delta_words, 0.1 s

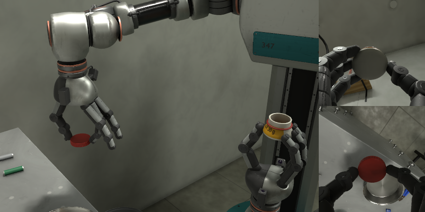R -181 414 715, 0 100 0, 97 0 -23, 41, tips 0 -30 145, 23 83 142, 0 29 146, -23 83 142. L 213 342 591, 0 -100 0, -88 0 48, 45, tips 0 30 144, 23 -26 146, 0 -33 147, -23 -22 145. Base. Camera 579, 0 43 90, 100 1 0

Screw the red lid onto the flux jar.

R right 42 up 30 near 14 ccw 9 close 14t500504499i500500500m500492498r500500500 L right 0 close 15t500469488i500517495m500527492r500511497
